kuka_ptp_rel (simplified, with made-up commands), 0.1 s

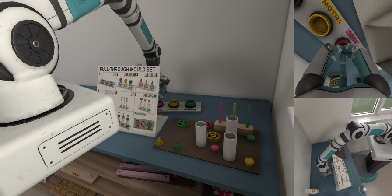R joints -23 67 70 0 44 -91, 656 256 57, 0 0 -100, -41 91 0, 9, tips 0 -12 146, 11 -4 145, 7 10 146, -7 10 146, -13 -4 146. Torso joints 684. Base. Camera -2 -375 495, 61 67 -42, 68 -72 -13

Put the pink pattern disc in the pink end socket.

PTP_REL {A1 -0.04, A2 0.27, A3 -0.26, A4 0.00, A5 -0.01, A6 0.04}
GRIP(0.0)
